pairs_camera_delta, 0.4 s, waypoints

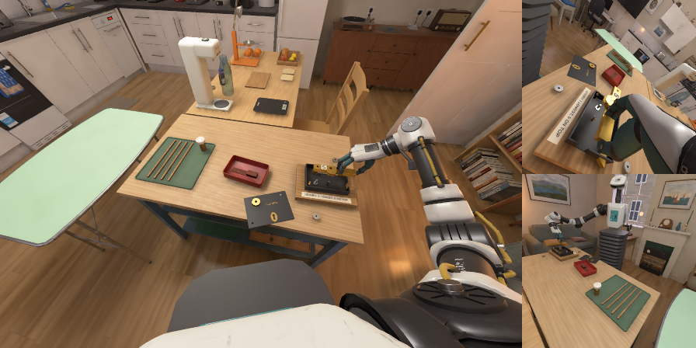R 346 -11 677, -10 58 81, -98 -21 3, 44, tips 14 18 124, 23 77 125, 6 77 126, -10 42 56, -22 42 51. Base. Head -9 50. Camera 1424, 0 -61 -80

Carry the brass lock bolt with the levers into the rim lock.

position x=+20 y=+31 z=+28 rotation rx=-0.1 ry=-1.4 rz=-0.9 grip=-15 thumb thumb_x=+5 thumb_y=+37 thumb_z=-12 index index_x=-1 index_y=-20 index_z=-4 middle middle_x=+0 middle_y=-20 middle_z=-7 ring ring_x=+0 ring_y=+0 ring_z=+0 little little_x=+0 little_y=+0 little_z=+0 | base forward=+0 left=+0 turn_left=+0.0
